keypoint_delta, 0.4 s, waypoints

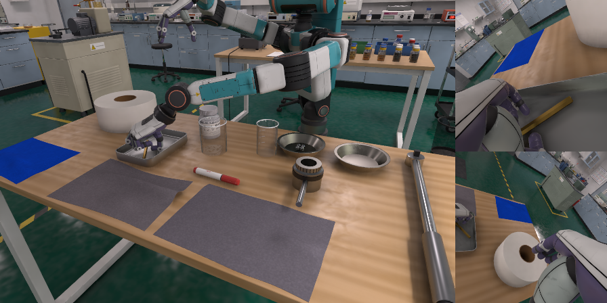R -181 121 1079, 0 100 0, -95 0 -31, 93, tips 15 -10 122, 21 103 119, 4 105 123, -13 105 119, -28 101 98. L -269 415 792, -12 99 7, 98 11 16, 13, tips 17 -24 104, 17 -70 105, 7 -34 80, -9 -30 74, -18 -31 64. Camera 419, -1 47 88, 100 3 0

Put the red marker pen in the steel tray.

R500500500 L502475496504498500513502497t500499500i500500500m499498506r500499504l500499506
